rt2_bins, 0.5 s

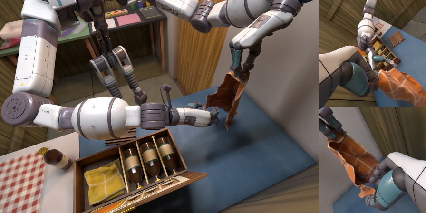R 751 -14 220, -16 84 -52, 98 19 -1, 36, tips 21 30 153, 30 86 155, 6 86 154. L 803 59 392, 24 -11 -96, 46 89 1, 0, tips 19 -46 154, 31 -59 154, 6 -62 153. Base. Camera 898 -389 717, -47 40 -79, 70 71 -6

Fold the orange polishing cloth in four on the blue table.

0 126 139 122 128 128 128 177 128 128 128 128 128 128 128 128 128 128 128 128 128 128 128 255 128 128 128 128 128 128 128 128 128 128 128 128
